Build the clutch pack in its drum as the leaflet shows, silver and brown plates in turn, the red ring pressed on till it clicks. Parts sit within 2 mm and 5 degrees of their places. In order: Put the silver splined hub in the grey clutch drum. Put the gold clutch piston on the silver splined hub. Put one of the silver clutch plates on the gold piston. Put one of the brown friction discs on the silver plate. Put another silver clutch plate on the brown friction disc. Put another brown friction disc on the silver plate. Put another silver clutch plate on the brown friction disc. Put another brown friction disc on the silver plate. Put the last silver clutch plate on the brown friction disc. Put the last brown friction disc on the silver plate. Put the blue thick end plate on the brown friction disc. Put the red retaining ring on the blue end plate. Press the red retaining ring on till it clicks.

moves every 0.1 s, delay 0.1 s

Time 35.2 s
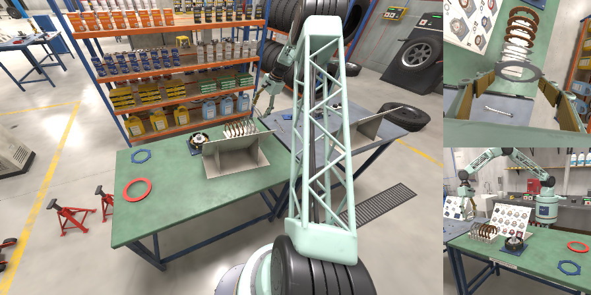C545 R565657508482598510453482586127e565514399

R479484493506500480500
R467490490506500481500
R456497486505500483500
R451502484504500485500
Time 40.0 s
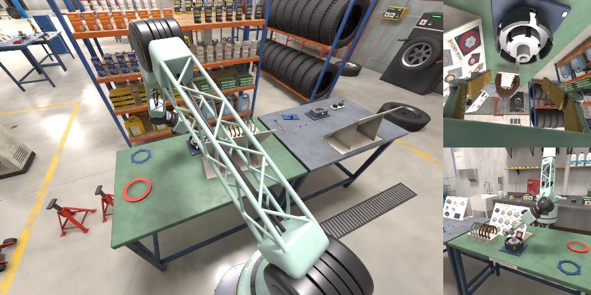C545 R474678474565564542453490588145e460529381

R547508511503505501500
R545510511504505502500
R538512509503504502500
R529512507503503501500
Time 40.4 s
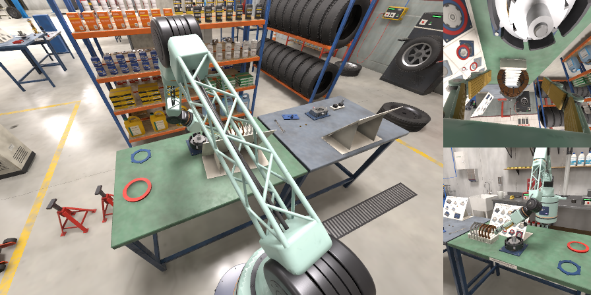C545 R493682478566564540460485590145e471529389

R518510505502502500500
R510507502501501500500
R504503501
hold
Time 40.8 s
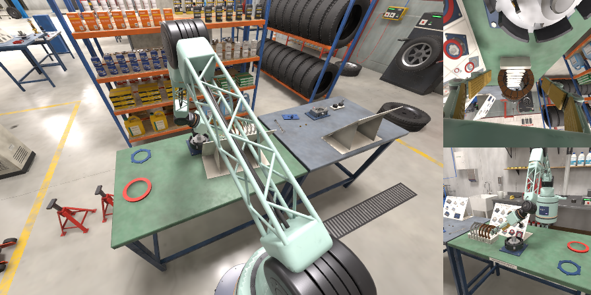C545 R499685480566564540462483591145e473532391

R500500500
hold
R501500500
R504504502
R509508505
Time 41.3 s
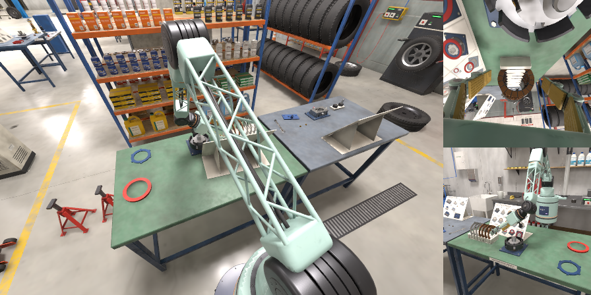C545 R500686480566563540462483591145e474532392

R514513508
R516514509
R514512507
R509508505501500500474
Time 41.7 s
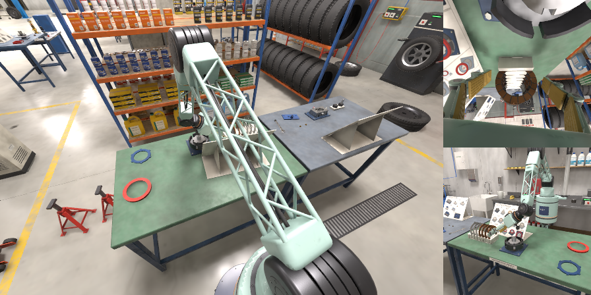C545 R506691483567563539462483591145e477537396

R505504503
hold
hold
hold
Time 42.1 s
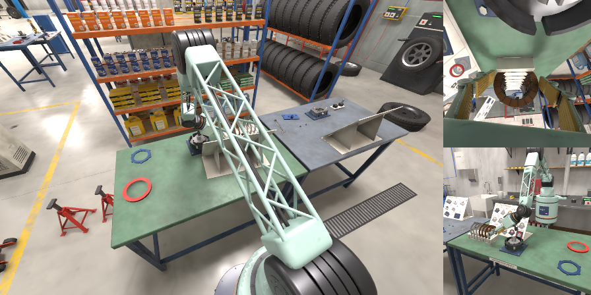C545 R507692484567563540462482591126e478538397

R500500500
hold
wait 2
R500494500
R500486500
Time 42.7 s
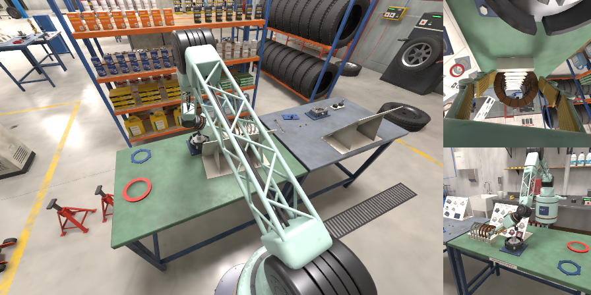C545 R507692484567563540462482591126e478537396

R499474500499500502500
R498469499498500504500
R496477497495501509500
R493489498493500514500
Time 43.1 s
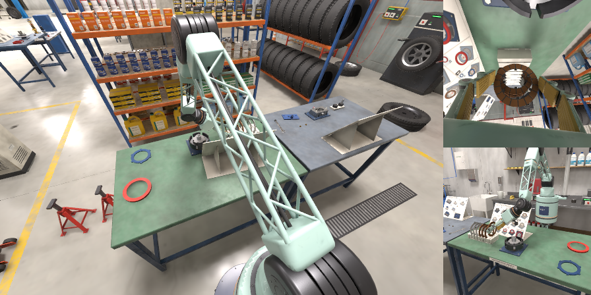C545 R506681484562568538463482591126e482525392

R491496499492500517500
R491496498492500518500
R490496497492500519500
R492495497492500519500
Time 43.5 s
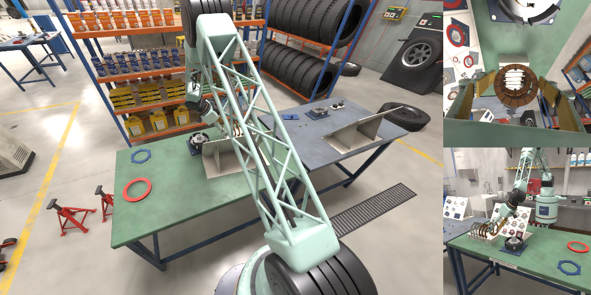C545 R502679483545584530467484593126e492515390

R491495498492500520500
R491495499492500519500
R491496498492500519500
R492496498493500519500
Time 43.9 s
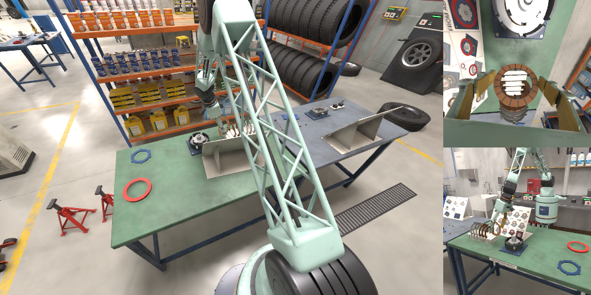C545 R498677481522595520471486595126e504508390

R492495498493500519500
R490496498493500519500
R487498497492500519500
R484497496492499519500
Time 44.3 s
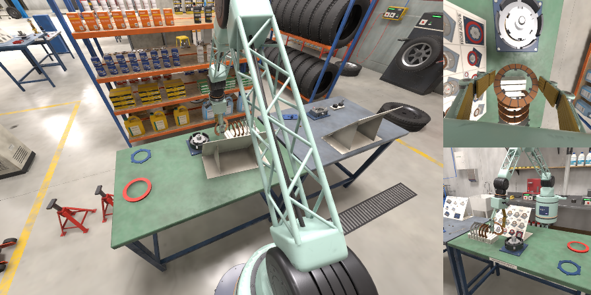C545 R494675480498599511474489596126e514506391

R479498494492499519500
R476499493492500520500
R472499492493500520500
R469499491493500520500
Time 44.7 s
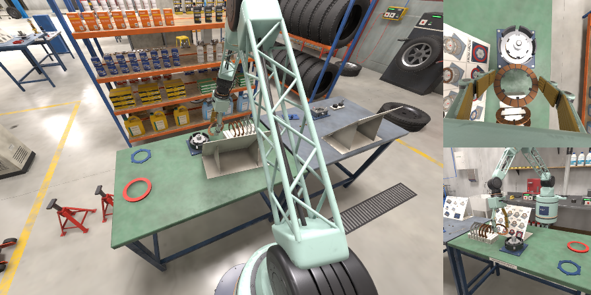C545 R483675477473596500476493597126e521509395

R467499491492500520500
R466500491492500520500
R465503490492500520500
R466505490493500520500
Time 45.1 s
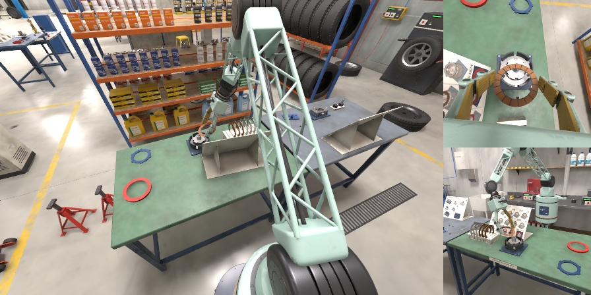C545 R469674473451586490477498597126e523517400

R472514492495500516500
R480524495497500511500
R488524496
R494518498
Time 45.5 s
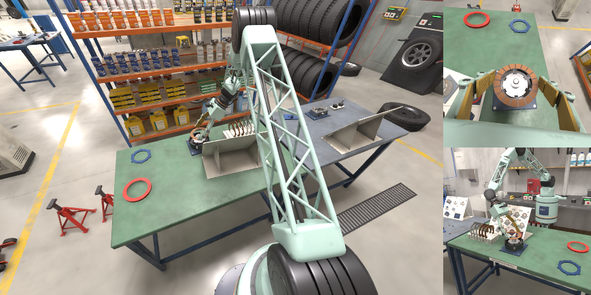C545 R459682470438577485476500597126e523528406

R498507498500501501500
R499503499
hold
hold
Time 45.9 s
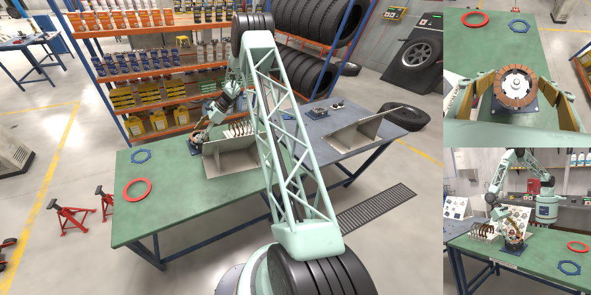C545 R459684470437576485477500597126e523529407

R500506500499500500500
R499511500499500501500
R499512501
R499507501500500501515
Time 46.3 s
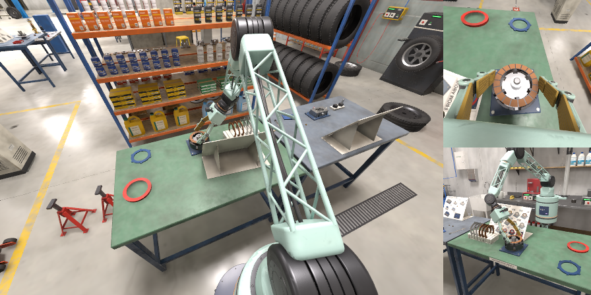C545 R458688470437576484477501597126e523533408

R500503500
hold
hold
hold
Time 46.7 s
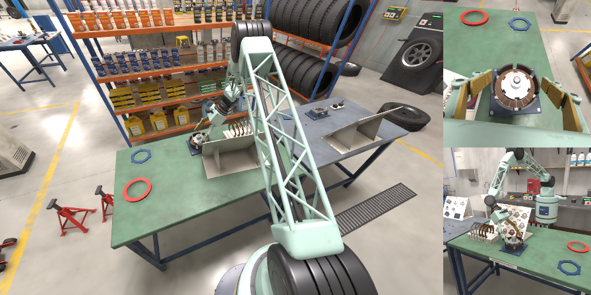C545 R458689470436576484477501597141e523534409

hold
R500493500
R501485501500500500506
R506472502501499500500
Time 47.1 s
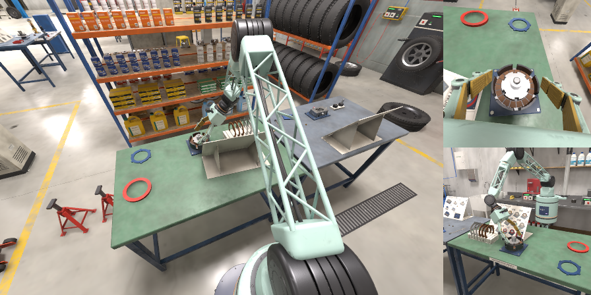C545 R459686470436576485477500597143e524532408

R513464504502498500500
R529470509502498500500
R543482515502498501500
R551491518501497501500
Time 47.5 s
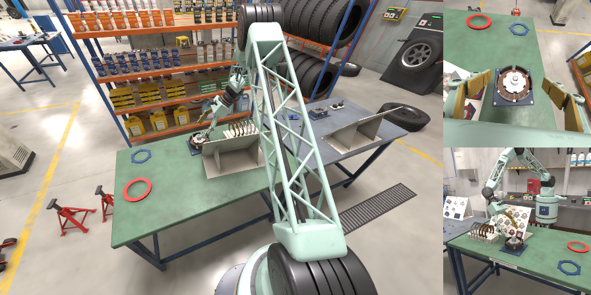C545 R470674474437576486475496597147e531523405

R552493518501497501500
R551494517502498501500
R551495517502498501500
R552494517502498501500
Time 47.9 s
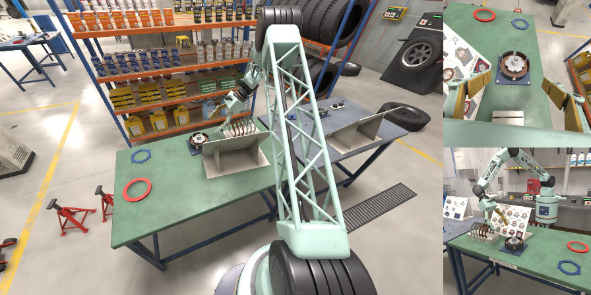C545 R493671482436575486471493596147e546526407

R552494518502499500500
R551494518502499500500
R551493517502498500500
R551494517502498500500
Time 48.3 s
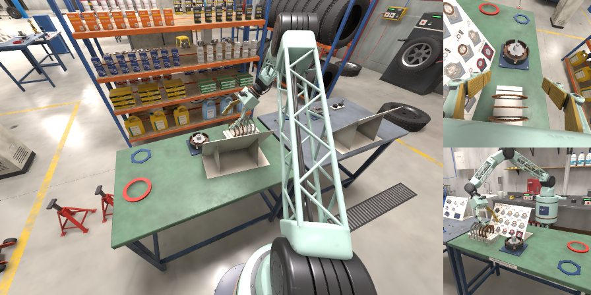C545 R515668489436575487469490595147e560531408

R551494518503498501500
R551495518503498501500
R551499518502499500500
R550505517502499500500
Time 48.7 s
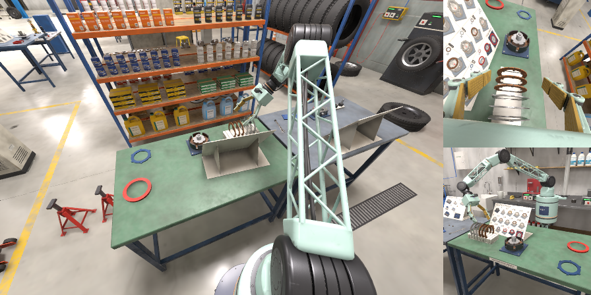C545 R538665497436575487466487593147e573539410

R549512517503498501500
R546522517503498501500
R542529515503499501500
R533531512503499501500
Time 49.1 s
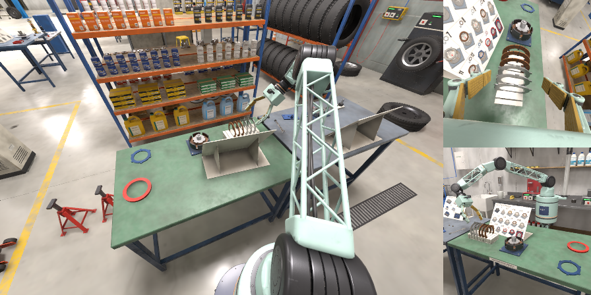C545 R558673504435575487463484591147e586557413

R526530509
R516522506502500500500
R509514504
R504506502
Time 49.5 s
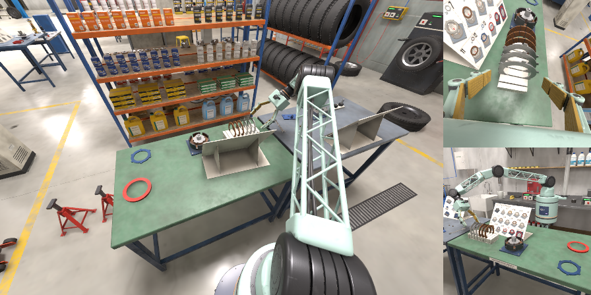C545 R567682507435575488462482591147e591570415

hold
hold
R499500500
R499501500
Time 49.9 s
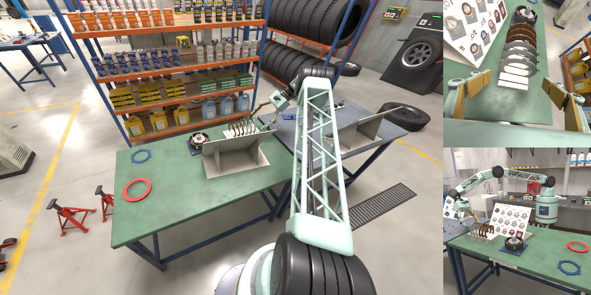C545 R567683507435575488462481591147e591570415

R496505499
R491509499
R486514498
R484516497
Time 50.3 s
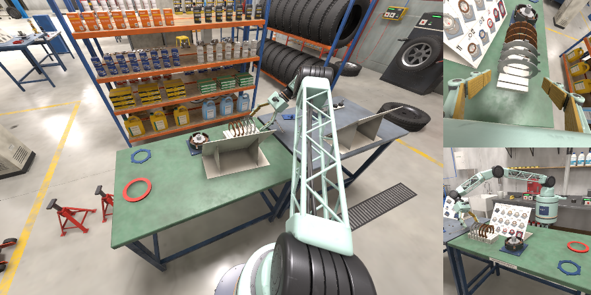C545 R563687507435575488462481591147e589570415

R487514497
R491510498501500500474
R496505500
R498502500
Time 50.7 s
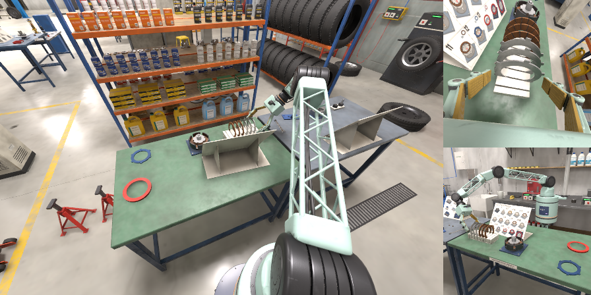C545 R559691506435575489462480590142e587570416

hold
hold
hold
hold
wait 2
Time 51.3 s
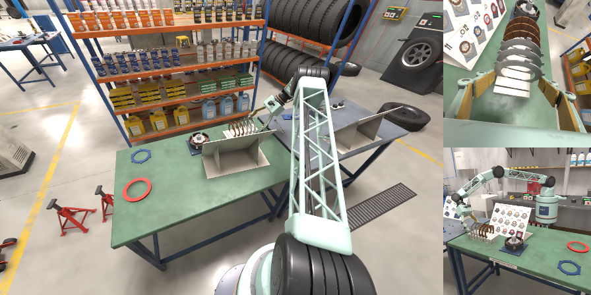C545 R559692506435575489462481590127e587570416

R499499500
hold
hold
R499493500
R499485500
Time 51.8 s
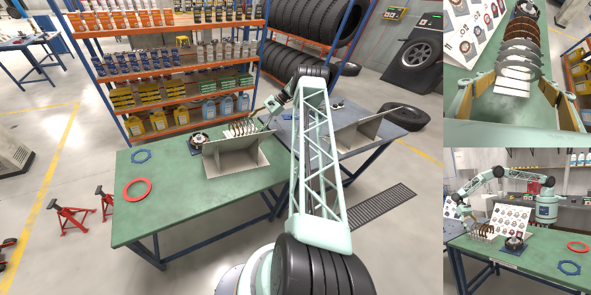C545 R559691506435575489462480590127e587569416

R500473500
R500466500500501499500
R500466499502500493500
R499471499504499487500
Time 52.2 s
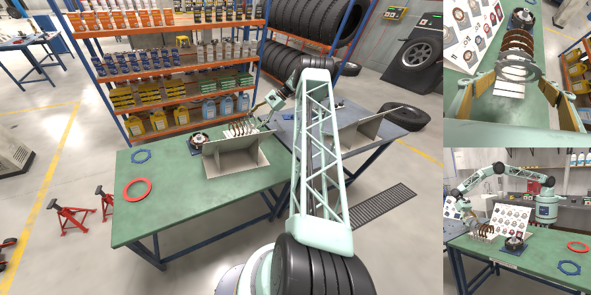C545 R558678506437577491463480590127e585556413

R499475499505499483500
R500476500506499481500
R499475499507499480500
R499475499507500480500
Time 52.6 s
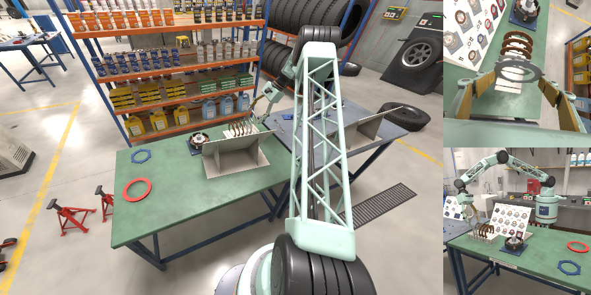C545 R558668506457590499457480588127e574531406

R499476499506500481500
R499476500506500481500
R497477500506500481500
R494477498506500481500
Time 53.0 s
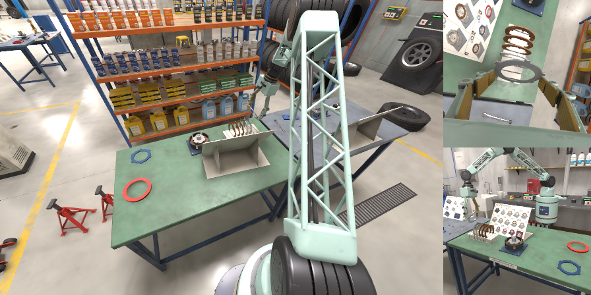C545 R557658505482598510453483587127e561512398

R486482495506500481500
R476488492506500481500
R463495488506499482500
R455500485505499484500
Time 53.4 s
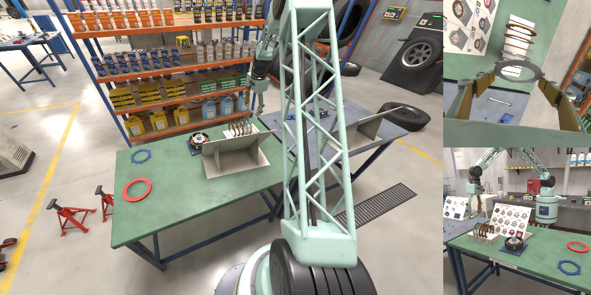C545 R548652502506598520449486585127e544500390

R451505483504500486500
R450508483504501488500
R451509484504500489500
R451509484503500489500
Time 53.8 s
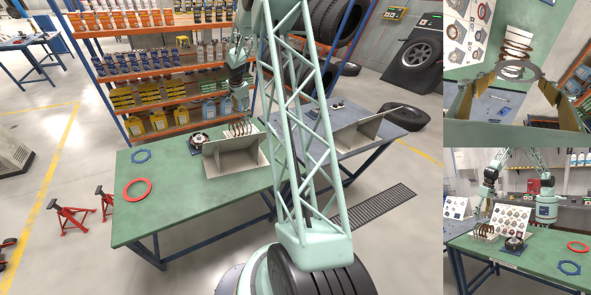C545 R527655494524593527447489584127e523497386

R451509483503500489500
R451509483504500489500
R452509483504500489500
R451510483504500489500
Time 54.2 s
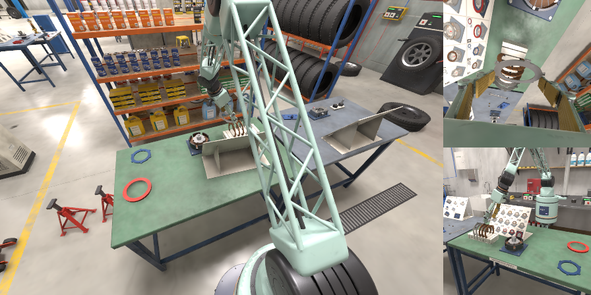C545 R506659487538587532446492584127e501500383

R451510483504500489500
R451509482504500489500
R451509482504500489500
R451510483504500489500
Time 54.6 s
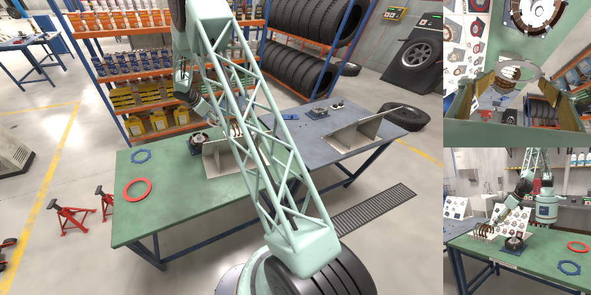C545 R485663479551577537445496583127e479508380

R452509483504500489500
R453512483504500490500
R459520486504500491500
R467530489503499493500
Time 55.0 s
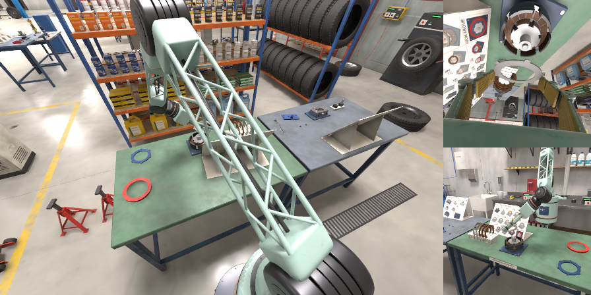C545 R465669472562567541445499584127e459522376

R479536493
R490534496
R497524499
R499515499
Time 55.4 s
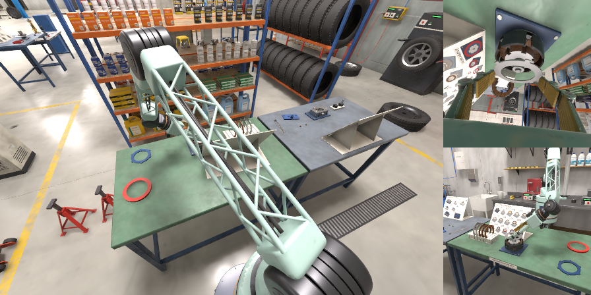C545 R459683470564564543445500583127e450535378

R499506499
hold
hold
hold
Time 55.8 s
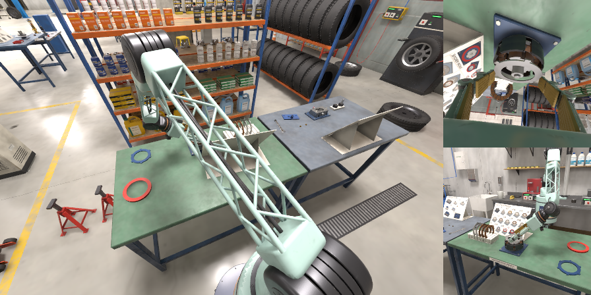C545 R459684470563565543444500583127e450536378

hold
R501503500
R501506500
R501509501500500501500
